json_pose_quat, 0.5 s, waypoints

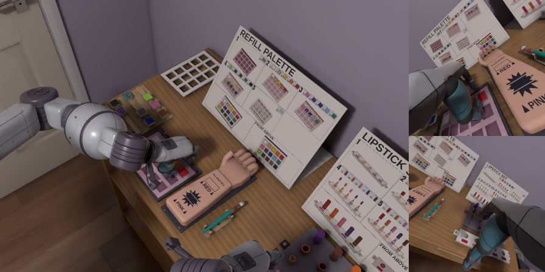R 626 -299 181, 0 0 -100, 100 0 0, 119, tips 21 -14 152, 30 130 154, 6 130 155. L 709 96 29, 12 8 -99, -99 -7 -13, 16, tips 24 -32 133, 25 -84 136, 9 -54 86. Camera 402 -493 1083, 33 49 -81, 83 -55 0
{"right": {"position": [0.626, -0.299, 0.181], "rotation": [0.000, -0.707, -0.707, 0.000], "gripper": 0.119, "thumb": [0.021, -0.014, 0.152], "index": [0.030, 0.130, 0.154], "middle": [0.006, 0.130, 0.155]}, "left": {"position": [0.709, 0.096, 0.029], "rotation": [0.072, -0.732, 0.677, -0.017], "gripper": 0.016, "thumb": [0.024, -0.032, 0.133], "index": [0.025, -0.084, 0.136], "middle": [0.009, -0.054, 0.086]}}

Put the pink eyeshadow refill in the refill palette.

{"left": {"position": [0.752, 0.284, 0.040], "rotation": [0.018, -0.733, 0.680, -0.006], "gripper": 0.017, "middle": [0.009, -0.054, 0.092]}}
